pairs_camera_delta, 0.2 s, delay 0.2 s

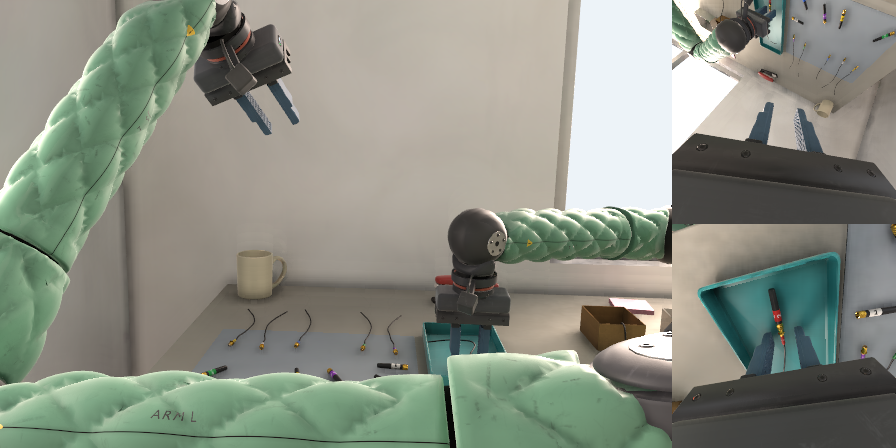R 212 220 1063, -1 96 27, -100 -3 7, 30. L -77 -140 880, 40 57 72, -91 32 25, 30. Camera 1202, 1 -98 -18

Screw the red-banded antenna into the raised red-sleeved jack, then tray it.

R: position x=+6 y=-58 z=-8 rotation rx=-5.4 ry=-2.0 rz=+11.0 | L: position x=+0 y=+0 z=+0 rotation rx=+0.0 ry=+0.0 rz=+0.0
